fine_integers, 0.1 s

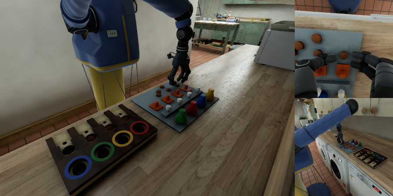R 646 67 938, 0 -1 -100, -5 100 -1, 35, tips 0 -30 159, 15 28 160, -15 28 160. Camera 1089 -552 1310, -63 55 -54, 65 76 1
64642,6683,93820,760,-31390,119,3519,0,-2961,15891,1517,2799,15994,-1517,2816,16032

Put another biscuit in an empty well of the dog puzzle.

64589,6565,92887,764,-31385,121,2513,0,-2472,15891,1517,2305,15994,-1517,2321,16032
